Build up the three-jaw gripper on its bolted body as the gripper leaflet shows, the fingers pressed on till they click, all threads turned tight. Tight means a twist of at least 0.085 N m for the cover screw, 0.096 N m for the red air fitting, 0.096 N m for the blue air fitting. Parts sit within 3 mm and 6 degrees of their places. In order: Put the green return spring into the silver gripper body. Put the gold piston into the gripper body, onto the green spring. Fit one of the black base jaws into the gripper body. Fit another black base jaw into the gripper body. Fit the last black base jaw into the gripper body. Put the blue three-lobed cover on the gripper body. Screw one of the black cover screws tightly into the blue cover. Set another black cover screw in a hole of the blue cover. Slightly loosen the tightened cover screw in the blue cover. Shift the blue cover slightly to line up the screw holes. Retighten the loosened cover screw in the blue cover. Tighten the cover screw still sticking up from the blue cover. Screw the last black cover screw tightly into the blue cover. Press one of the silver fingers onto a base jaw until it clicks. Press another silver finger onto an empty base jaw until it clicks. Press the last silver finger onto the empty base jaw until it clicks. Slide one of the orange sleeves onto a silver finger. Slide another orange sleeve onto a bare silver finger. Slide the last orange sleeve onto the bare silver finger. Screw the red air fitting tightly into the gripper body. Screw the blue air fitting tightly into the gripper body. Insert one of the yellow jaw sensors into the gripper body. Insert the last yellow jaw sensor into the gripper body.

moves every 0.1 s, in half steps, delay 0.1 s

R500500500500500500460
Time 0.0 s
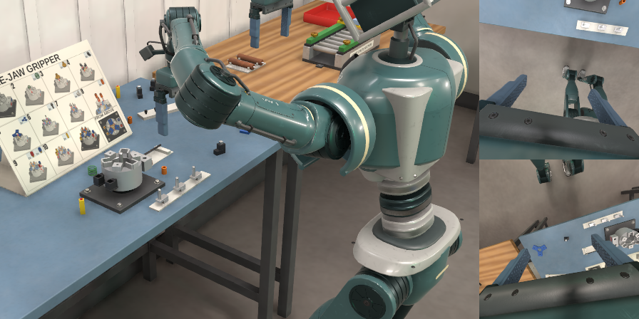C529 R521643664501600500437501423110e588602695 L474659580499600500563500577110e490611506

R500500500500500500460 L500504494500498500500
R500500500500500500460 L501512485500494500500
R500500500500500500460 L502526471500486500500
R500500500500500500460 L504542453500478500500
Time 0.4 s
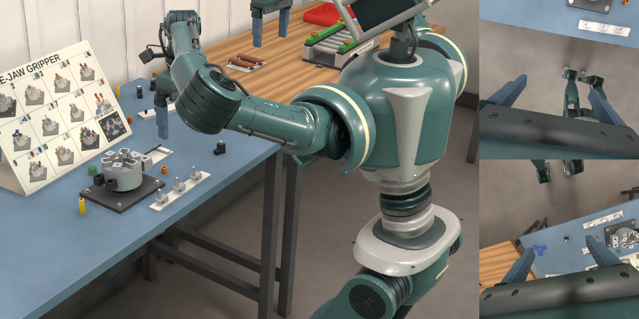C529 R521643665501600500437501423082e588602695 L474662577499600500559500581110e490615503

R500500500500500500460 L507550443500474500500
R499500497500500500463 L507552443500474500500
L504552444498474499500
R500500500 L504546451498478499500
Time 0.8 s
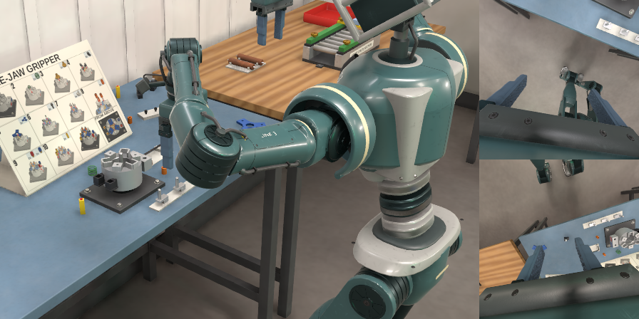C529 R521643664501600500437501423051e588602695 L475672566499600501544500590110e490631495

L504536463498482499500e502620494
L503526472498486499500e513566492
L502524471498486499500e526532481
L502522471498488499500e529520478
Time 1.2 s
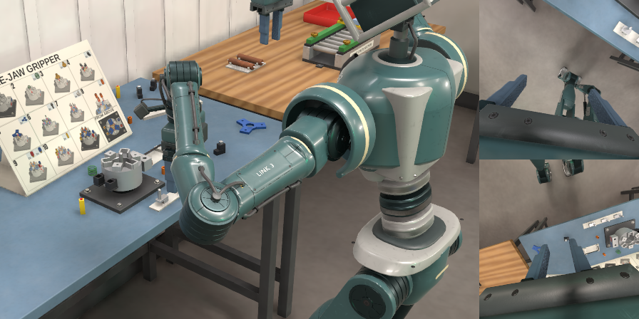C529 R521643664501600500437501423036e588602695 L475679558500600500532500595110e491656492

L502522471500488500500e530520481
L503522473500488500500e529524483
L504526470498486499500e531526483
L504538457498480499500e552534473
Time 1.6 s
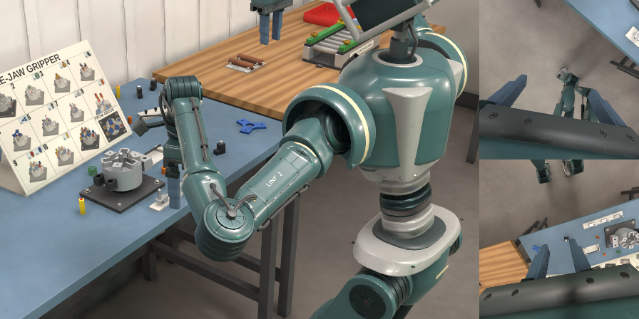C529 R521643664501600500437501423036e588602695 L476684552500600500523500597110e498662488

L505544449500476500500e565540472
L504534459500482500500e551532482
L502520477500490500500e529518491
L501510492498494499500
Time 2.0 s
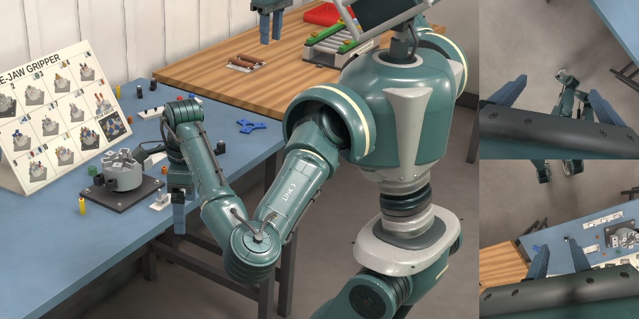C529 R521643664501600500437501423036e588602695 L477692543500600501509499600110e509669483

hold
L500500500
hold
R500498500 L500498500
R500488500e500486500 L500486500e502490501
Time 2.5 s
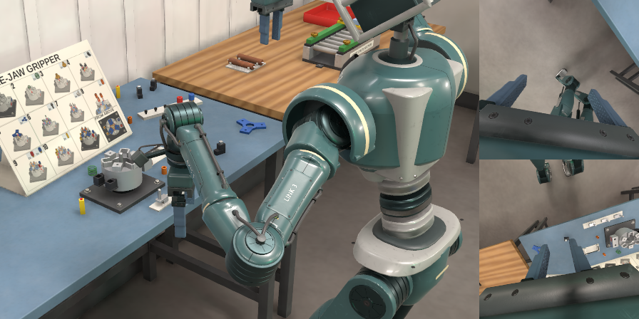C529 R521643664501600500437501423036e588602695 L477693542501600500507500600110e510670483

R500470500e500468500 L500470500e502472501
R500456500e500458500 L500458500e500458500
R500452500e499456497 L500452500e498456499
R500450500e499456497 L500450500e497456501
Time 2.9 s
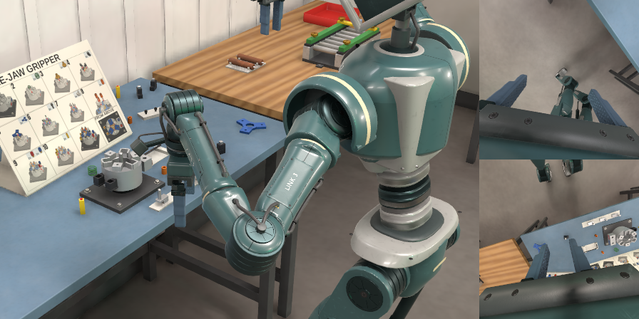C529 R521636664501600500437501423036e588597695 L477685542500600500508500600110e510664483

R500456500e500458500 L500456500e500458500
R500470500e501462503 L500470500e507462498
L500486500e505478498
hold
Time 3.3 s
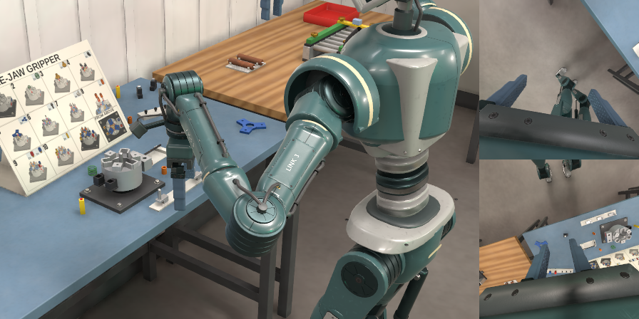C529 R521627664501600500437501423036e588587695 L477677542500600500507500600110e510655483

hold
hold
hold
R500498500
B502498505
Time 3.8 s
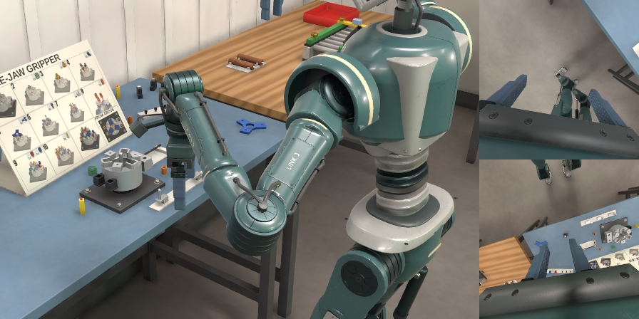C529 R521628664501600500437501423036e588587695 L477677542501600500508500600110e510654483

B505494514
B508489525
B512485535
B515481544
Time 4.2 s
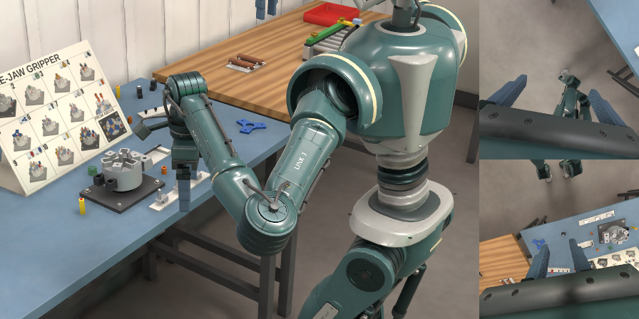C529 R516627665501600500442501418036e581587700 L480677540500600500501500600110e518654483

B518478552
B521475559
B524473566
B525471571
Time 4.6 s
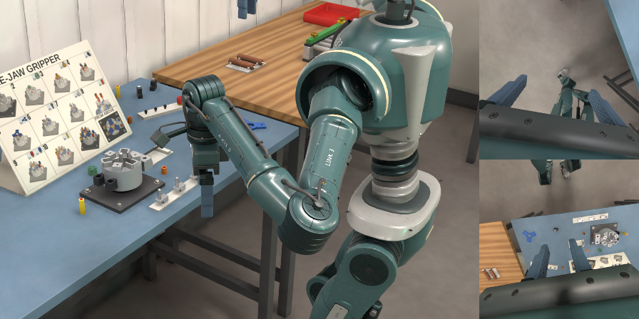C529 R504627665501600501455501411036e566587708 L488677536500600500486500599110e531654485

B526469575
B528468578
B529468579
B528468579
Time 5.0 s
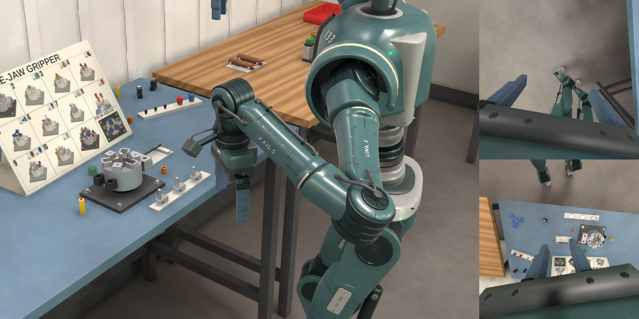C529 R485627661501600501480501402036e530587719 L503677532500600500460500592110e560654495

B527468578
B527469575
B525471571
B523473565
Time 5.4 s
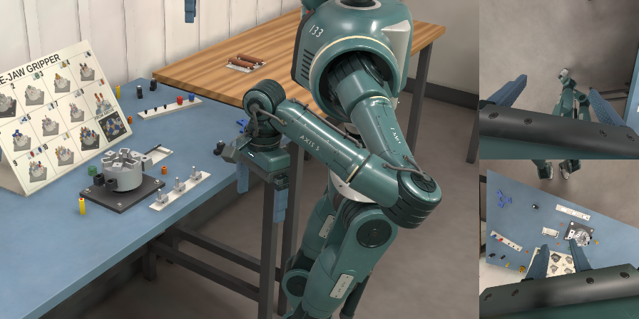C529 R471627654500600501500501400036e507587720 L515677531500600500442500582110e576654505

B521476559
B518478552
B515482544
B512485535
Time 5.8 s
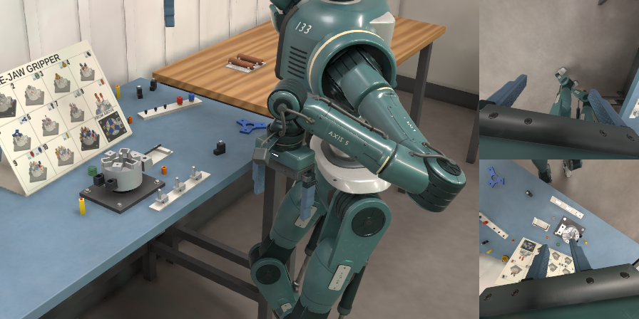C529 R460628646500600501517501402036e483587717 L524677533500600500429500571110e590654518

B508490525
B504494514
hold
hold
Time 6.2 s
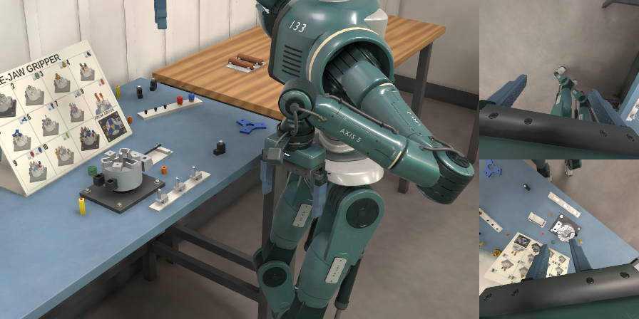C529 R457628642500600501524501403036e473587715 L528677534500600500425500566110e596654525

hold
hold
R493510502
R486524504
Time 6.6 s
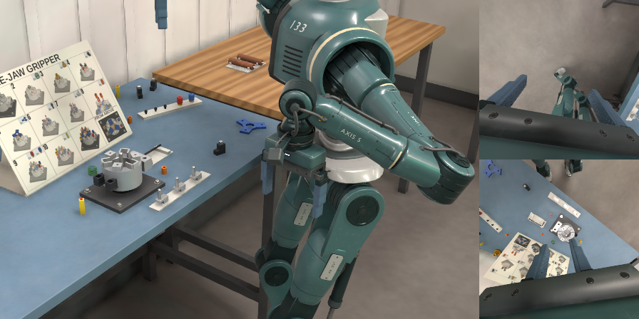C529 R457628642500600501524501403036e473587715 L528677534501600500425500566110e596654525

R473544505500502500500
R461562508500504500500
R450582510500504500500
R441596511500504500500e477542507
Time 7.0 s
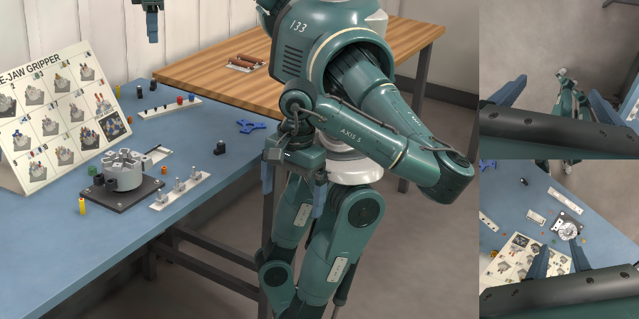C529 R450639644500600501522501402036e470591716 L528677534501600500425500566110e596654525

R437604512500506500500e478544503
R435606511499506502500
R434608513499506502500
R432608514500506500500
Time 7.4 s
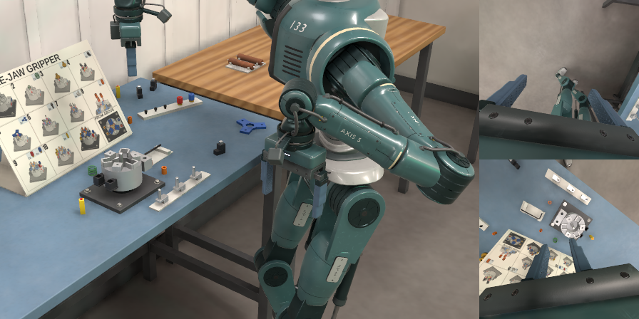C529 R436661646500600501518501402036e465602717 L528677534501600500425500566110e596654525

R432606512500506500500
R435606511499504502500e482554483
R434608513499504502500e484556478
R434608513499506502500e486560472
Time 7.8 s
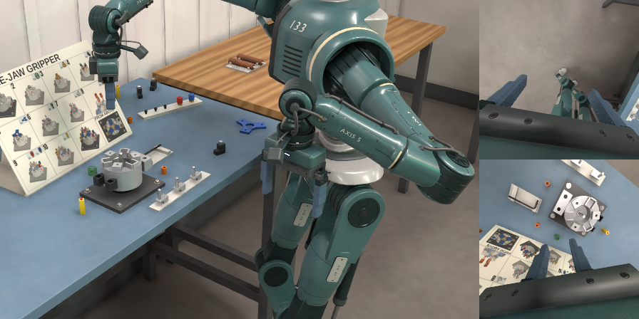C529 R422685649501600500514500401036e460615714 L528677534500600500425500566110e596654525

R437604512499506502500
R439600511499504502500
R450588510499504502500
R464572507
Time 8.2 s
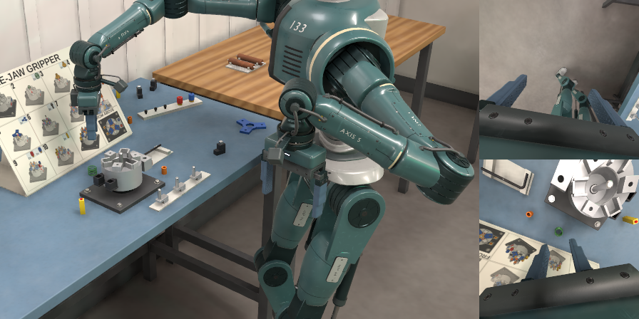C529 R407710652501600500510500401036e457632704 L528677534501600500425500566110e596654525

R478550501499502502500
R492530499
R498512499
hold
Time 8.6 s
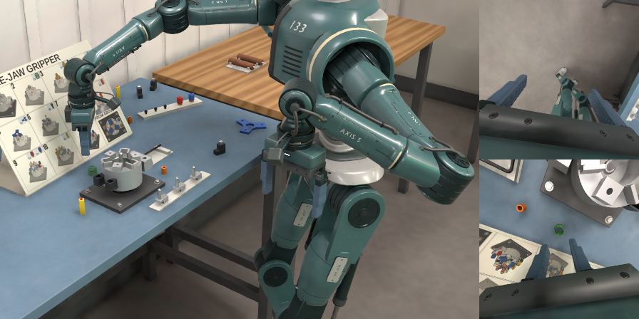C529 R405718653500600500509500400036e457638701 L528677534501600500425500566110e596654525

hold
R503510499
R504526499
R511548498
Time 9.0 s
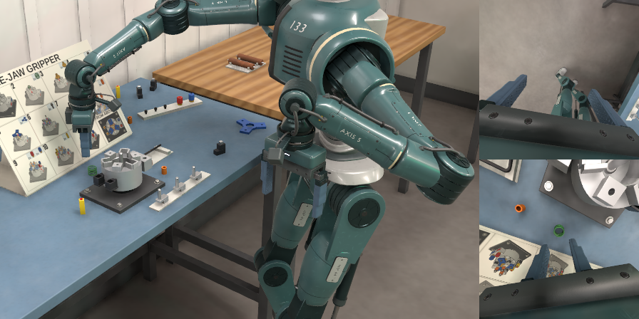C529 R405720652500600500510500400036e457639701 L528677534501600500425500566110e596654525

R513560498
R509552499
R503532499
R501514498
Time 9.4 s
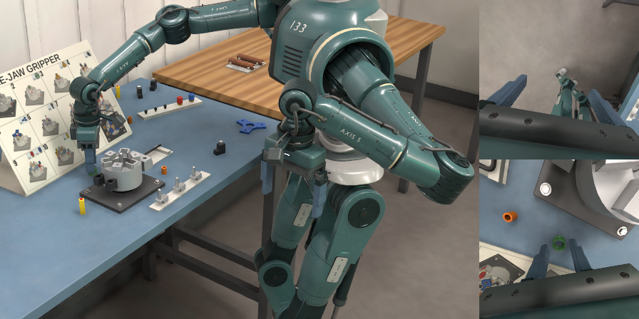C529 R407730652500600500509500400036e458645699 L528677534501600500425500566110e596654525

hold
R500502500
hold
hold
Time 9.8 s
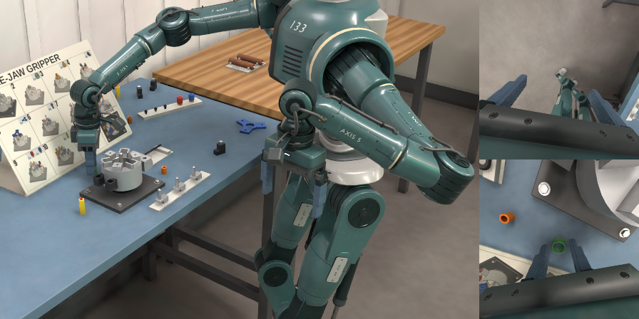C529 R407731652500600500509500400036e458646699 L528677534501600500425500566110e596654525

hold
R500498500500500500483
hold
hold
hold
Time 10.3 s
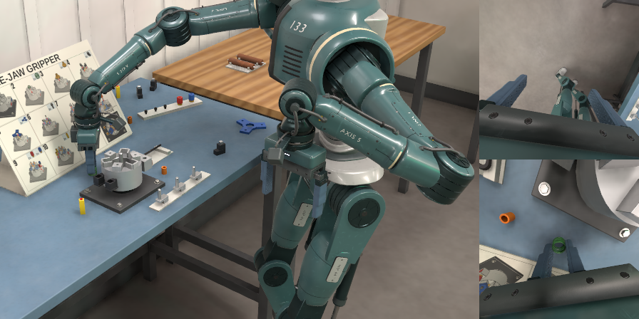C529 R407731652500600500509500400023e458646699 L528677534501600500425500566110e596654525

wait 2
R500492500
R503478499
R506456496
R509438493
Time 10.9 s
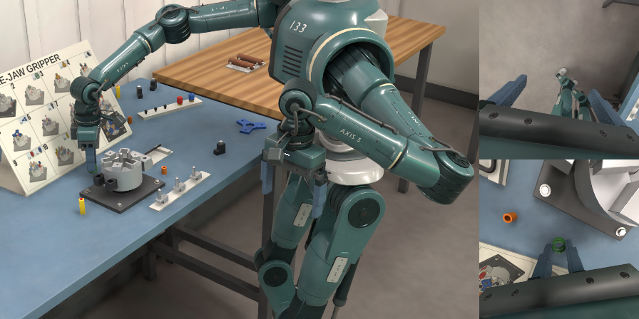C529 R408726651500600500510500400023e458642701 L528677534501600500425500566110e596654525

R513420488500498500500
R519406481e496438518
R530400474501496498500e502430513
R542408464501494498500
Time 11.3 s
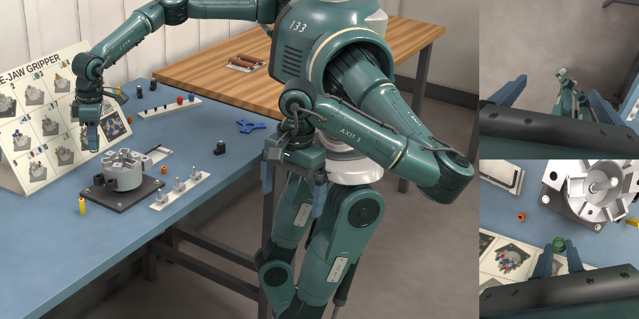C529 R411709649499600500511500401023e457633704 L528677534501600500425500566110e596654525

R556434449500494500500
R567466441500492500500
R565490442501492498500
R552504453499494497500
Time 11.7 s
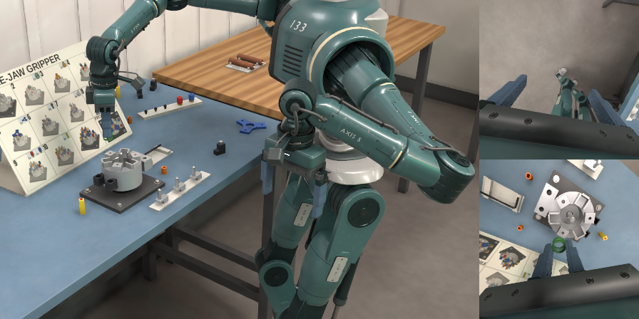C529 R424697638499600500516500401023e458623703 L528677534501600500425500566110e596654525

R531512471498496499500
R515516486
hold
hold
